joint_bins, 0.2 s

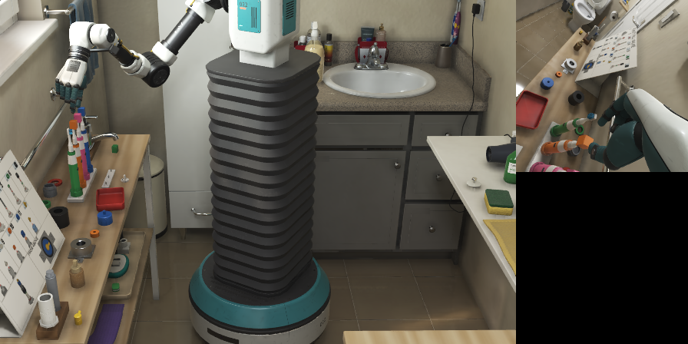R joints 30 25 103 33 -93 -18, 543 -338 291, 6 -11 -99, 91 41 1, 16, tips 15 25 124, 16 68 126, 7 43 74, -10 40 66, -21 39 59. Torso joints 426. Base. Camera 1960 1120 1040, -78 -45 -44, -50 86 0

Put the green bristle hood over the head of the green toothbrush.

128 129 127 129 129 128 42 128 128 128 128 128 128 128 128 128 128 128 128 128 128 128 128 145 161 115
